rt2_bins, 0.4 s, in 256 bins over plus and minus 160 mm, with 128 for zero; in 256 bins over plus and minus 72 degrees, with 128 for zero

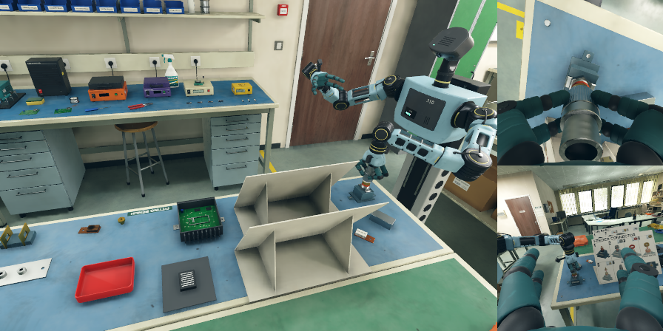R 520 -193 391, 14 99 -7, 98 -15 -13, 112, tips 19 -66 131, 19 66 131, -19 66 131, -19 -66 131. L 489 152 102, 0 0 -100, -23 97 0, 23, tips 19 20 107, 19 -19 107, -19 -17 107, -19 17 107. Base. Camera 1333 873 781, -32 -78 -55, -93 35 4

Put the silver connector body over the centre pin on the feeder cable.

0 128 128 128 128 128 128 0 128 128 128 128 128 128 128 128 128 128 128 128 128 128 124 128 128 128 238 128 128 128 128 128 128 128 128 128 128 128 128 128 128 128
